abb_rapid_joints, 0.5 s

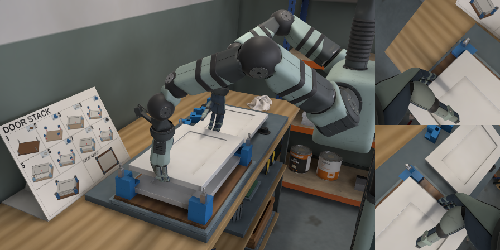R joints 124 2 56 90 46 -31 101, 492 57 169, 10 72 -69, -7 -69 -72, 81, tips 12 -10 103, 18 87 105, 3 90 105, -10 90 102. L joints 143 40 9 90 41 -43 48, 490 364 171, 8 -72 -69, 7 -69 72, 81, tips 13 11 103, 17 -88 105, 3 -90 105, -11 -90 102. Torso joints 704. Base. Camera 19 1209 716, 39 -83 -41, -90 -44 3
T_ROB_R: MoveAbsJ [123.5,1.7,55.7,89.6,46.0,-31.2,100.7], vmax, fine, tool0;
T_ROB_R: g_MoveTo 80.6;
T_ROB_R: Set_thumb [12.3,-10.3,103.2];
T_ROB_R: Set_index [17.8,87.5,104.6];
T_ROB_R: Set_middle [3.4,90.1,105.0];
T_ROB_R: Set_ring [-10.4,89.6,102.3];
T_ROB_L: MoveAbsJ [142.6,40.3,9.3,90.3,40.7,-43.3,47.6], vmax, fine, tool0;
T_ROB_L: g_MoveTo 80.6;
T_ROB_L: Set_thumb [12.6,10.6,103.2];
T_ROB_L: Set_index [17.5,-87.9,104.5];
T_ROB_L: Set_middle [3.3,-90.4,105.1];
T_ROB_L: Set_ring [-10.7,-89.6,102.4];
Set_torso [704.3];
Set_base [0.0,0.0,0.0];

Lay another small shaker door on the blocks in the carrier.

T_ROB_R: MoveAbsJ [121.0,1.8,56.1,88.8,43.2,-29.3,100.8], vmax, fine, tool0;
T_ROB_R: g_MoveTo 69.7;
T_ROB_R: Set_thumb [12.3,-10.5,103.5];
T_ROB_R: Set_index [17.0,74.7,107.2];
T_ROB_R: Set_middle [2.6,59.1,104.0];
T_ROB_R: Set_ring [-10.5,76.5,105.3];
T_ROB_L: MoveAbsJ [140.0,42.7,11.2,90.3,37.9,-43.4,48.7], vmax, fine, tool0;
T_ROB_L: g_MoveTo 72.4;
T_ROB_L: Set_thumb [12.6,10.6,103.5];
T_ROB_L: Set_index [17.4,-85.3,105.4];
T_ROB_L: Set_middle [3.2,-59.3,104.6];
T_ROB_L: Set_ring [-10.7,-75.6,104.4];
Set_base [0.0,0.1,0.0];
